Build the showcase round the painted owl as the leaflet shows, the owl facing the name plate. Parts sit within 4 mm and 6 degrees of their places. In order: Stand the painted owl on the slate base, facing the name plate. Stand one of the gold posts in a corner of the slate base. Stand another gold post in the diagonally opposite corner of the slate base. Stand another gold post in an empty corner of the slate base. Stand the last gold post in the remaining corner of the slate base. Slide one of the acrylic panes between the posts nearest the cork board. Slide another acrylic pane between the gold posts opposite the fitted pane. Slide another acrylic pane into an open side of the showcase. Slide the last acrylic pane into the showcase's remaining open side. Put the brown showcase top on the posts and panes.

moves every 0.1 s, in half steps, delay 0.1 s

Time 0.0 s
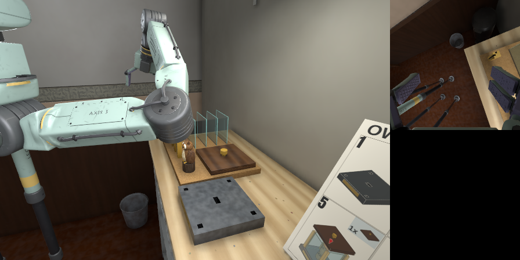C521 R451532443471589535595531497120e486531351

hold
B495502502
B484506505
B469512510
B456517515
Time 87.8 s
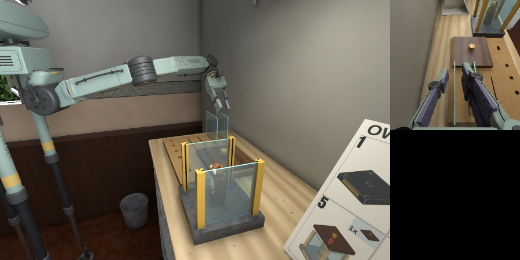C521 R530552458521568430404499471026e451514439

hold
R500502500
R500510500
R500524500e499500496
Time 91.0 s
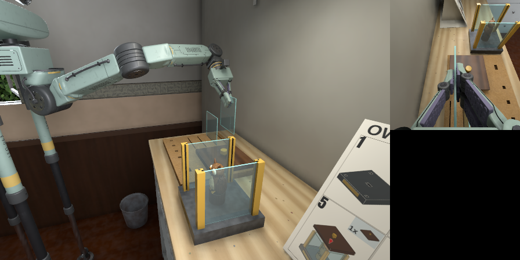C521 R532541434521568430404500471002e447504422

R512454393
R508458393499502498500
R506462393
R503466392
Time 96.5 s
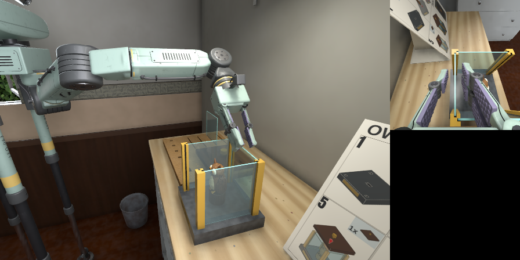C521 R528545362520568430404501473026e429506379

R486458605
R487474611
R489490617
R489502617
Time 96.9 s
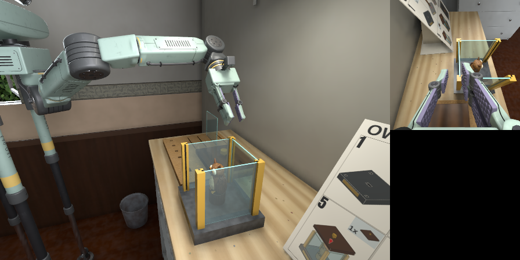C521 R526539382520568430404501473026e431502385

R489510615501498502500
R486514614
R484518612
R482522615500500500500
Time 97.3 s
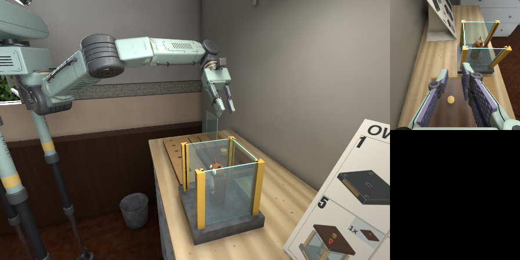C521 R523541406521568430404500472026e437501394

R483524610
R484526612500498500500
R485526610
R485528612e524512574
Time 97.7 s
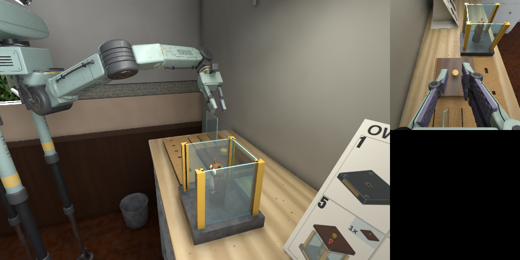C521 R520546430522568430404500471026e443504406

R488528607e519506578
R492524593e514508571
R495520569
R498514540
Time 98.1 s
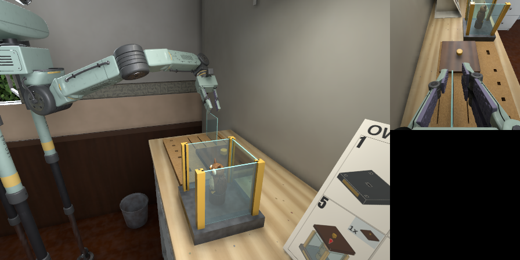C521 R518551451521568430404500471026e448506422

R500506519
R500500506500498500500
hold
hold
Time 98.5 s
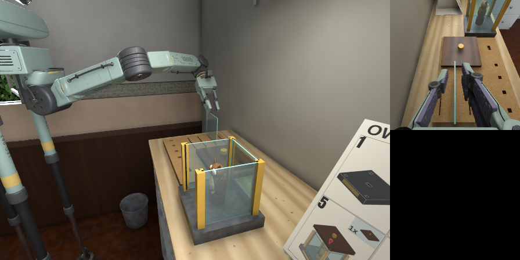C521 R518552454522568430404500470026e449507427

R500512500
R500526500e498498501
R500546500e498500501
R498558501e502510499
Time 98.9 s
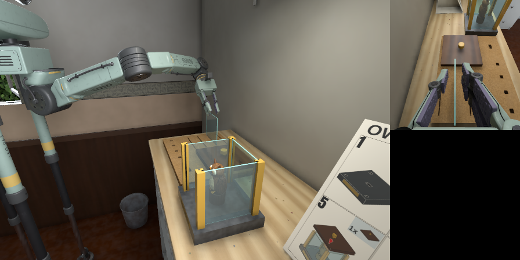C521 R518557454522568430405500470026e449507427

R499552503
R501538502
R500518500
hold
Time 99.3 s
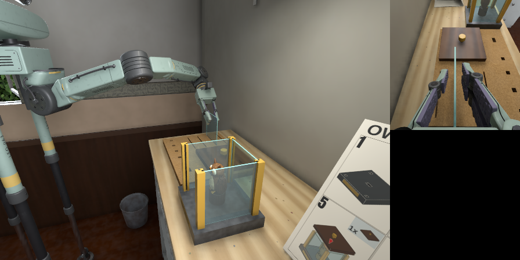C521 R518565455522568430405500470026e450510427

hold
R500498500500500500474
hold
hold
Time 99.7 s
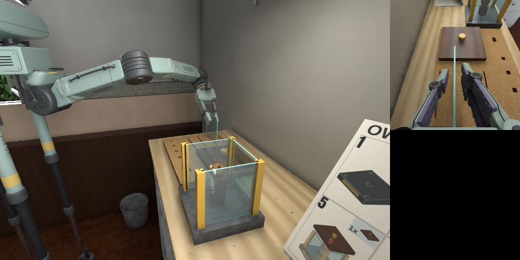C521 R518565454522568430405500470021e450510427

hold
hold
hold
hold
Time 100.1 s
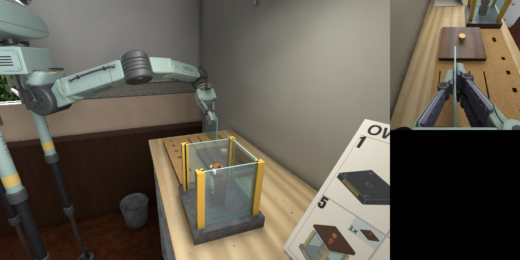C521 R518565454522568430405500470002e450510427

hold
hold
hold
R500488500
R500474500
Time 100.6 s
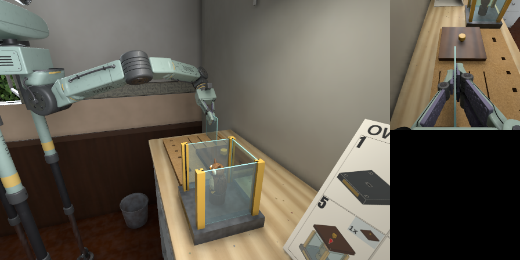C521 R518565454522568430405500470002e450510427

R501452496
R502438487
R504426461
R506422435
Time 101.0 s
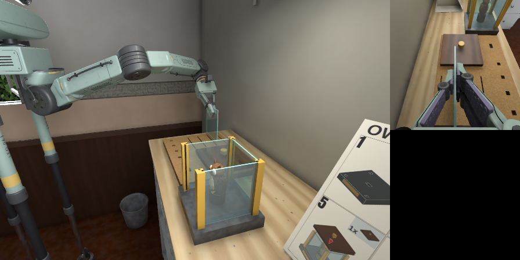C521 R518555453522568430405500470002e448506426

R505428417
R502434409500502500500
R499442404
R495444401
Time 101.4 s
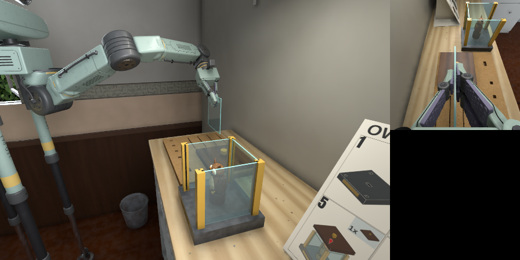C521 R519540435522568430404500471002e443497415

R492444396
R490448398
R488452397500502500500
R486456397e458482440
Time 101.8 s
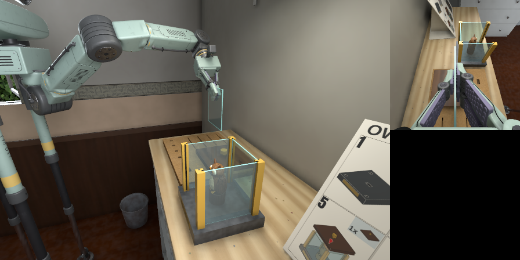C521 R517529414522568430404500471002e434490402

R483458394e456490436
R481462395e458498436
R478468394e462512433
R475476390498502501500e458514434
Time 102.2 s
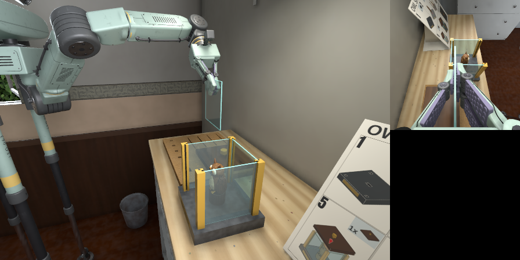C521 R512520390521568430404500471002e423488385

R473486389e455520432
R469494390e453524433
R466504393e449526434
R464512394500502500500e449536434
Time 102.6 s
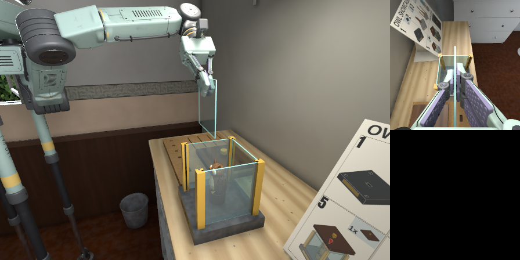C521 R506519367521568430404500472002e413492372

R462514403e452536442
R466514414
R475510436
R485506461
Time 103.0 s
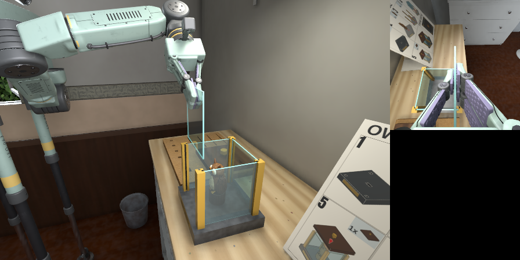C521 R499521350520568430404500473002e405497363

R493504483
hold
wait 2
R500500500
R501504497
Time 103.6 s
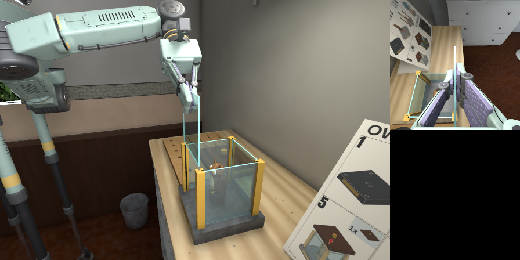C521 R497522347520568430404500473002e401498361

R501508497
R500512500
R500512500
R500510500
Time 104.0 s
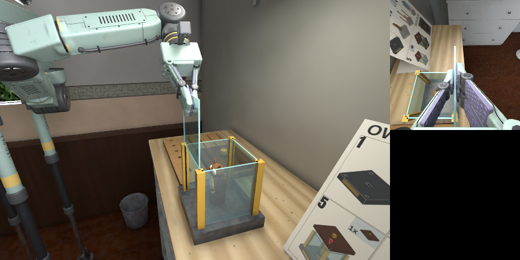C521 R498524347520568430404500473002e401499360

hold
hold
hold
R500512500
R500528500
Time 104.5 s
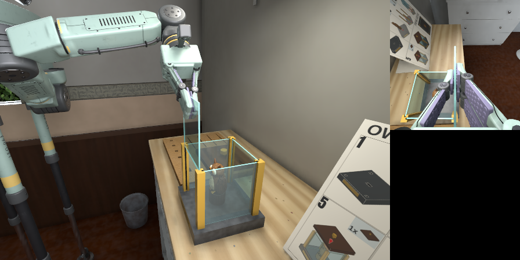C521 R498525347520568430404500473002e401499360

R500550500
R500566500
R500576500
R500580500
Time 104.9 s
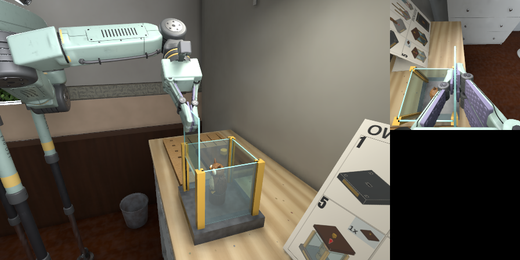C521 R498534347520568429404500473002e401503358

R500578500
R500574500
R500560500
R500544500
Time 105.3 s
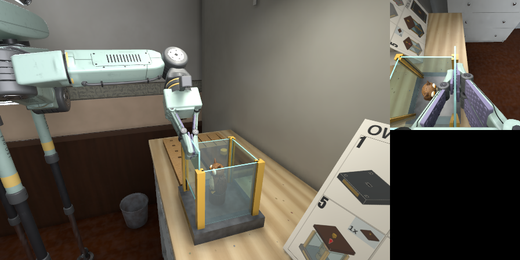C521 R498550347520568429404500473002e402511356

R500534500
R500524500
R500514500
hold
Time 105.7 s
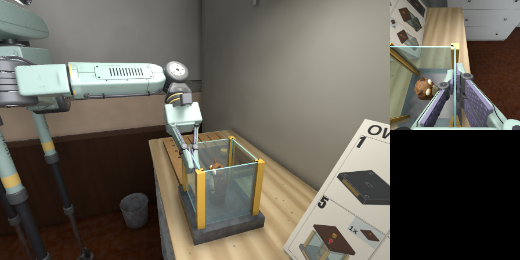C521 R498558347520568430404500473002e402514355

hold
hold
R500500500500500500520
hold
hold
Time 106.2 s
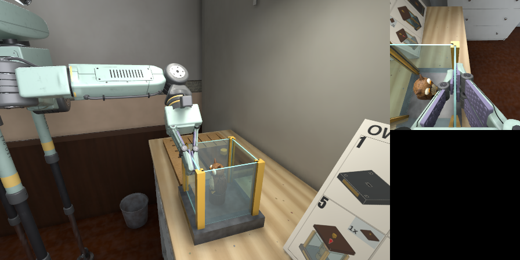C521 R498558347520568430404500473002e402515355

hold
hold
hold
hold
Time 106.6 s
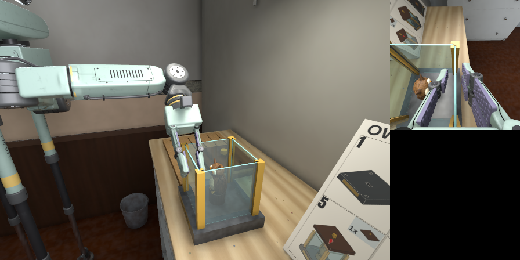C521 R498558347520568430404500472026e402515355

hold
R500486500
R499470503500498500500
R497448509500490500500
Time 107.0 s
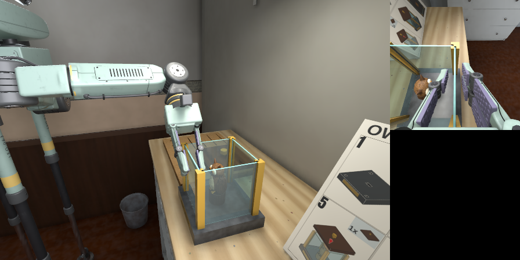C521 R498557347520568430404500472026e402514355

R496436520500480500500
R494436542500470500500
R494448561500464500500
R500466578500460500500
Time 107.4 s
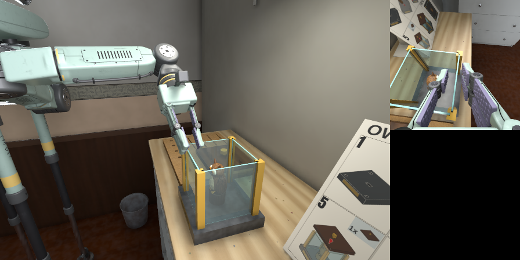C521 R497545353531568434410500457026e397509354

R510484583500460500524
R521504586500460500500
R529518583501460502500
R532528580501460502500
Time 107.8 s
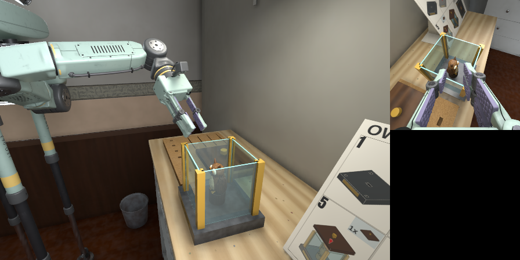C521 R500542370549568445425500433036e394507354

R535532577502460499500
R536536572502462499500
R540538573500460500500
R541540569500460500500
